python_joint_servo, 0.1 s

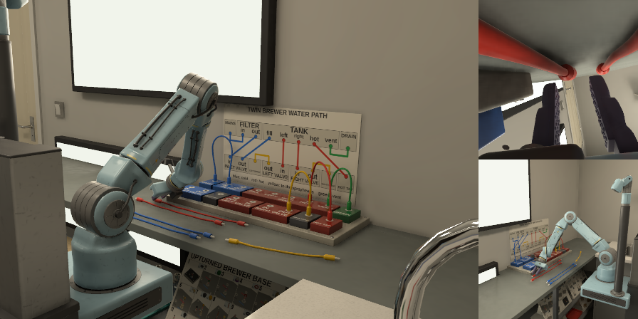R joints 6 46 32 114 77 29 24, 527 285 27, 11 78 -62, -99 14 0, 27. Torso joints 536. Base. Camera -575 -856 474, 79 58 -19, 59 -81 2
arm.servo_j([0.109, 0.808, 0.551, 1.993, 1.340, 0.513, 0.421])
arm.gripper.move(0.027)
torso.move(0.536)
base.move(0.000, 0.000, 0.000)

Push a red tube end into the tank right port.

arm.servo_j([0.103, 0.840, 0.556, 1.985, 1.382, 0.495, 0.375])
